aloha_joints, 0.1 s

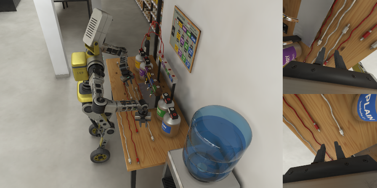R joints 60 95 -75 105 86 -71 -62, 336 -496 149, 6 -3 -100, 96 -29 7, 29. L joints 62 17 -88 119 49 -105 29, 330 27 119, 26 10 -96, -89 -35 -28, 29. Torso joints 435. Base. Camera 65 -1419 1321, 19 72 -67, 97 -22 4
[1.088, 0.305, -1.543, 2.083, 0.856, -1.827, 0.502, 0.27, 1.041, 1.656, -1.317, 1.828, 1.502, -1.238, -1.083, 0.27, 0.435, 0.000, 0.000, 0.000]

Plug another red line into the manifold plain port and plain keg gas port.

[1.162, 0.169, -1.645, 1.975, 0.991, -1.780, 0.501, 0.27, 0.998, 1.688, -1.365, 1.749, 1.457, -1.177, -1.240, 0.27, 0.434, 0.000, 0.000, 0.000]
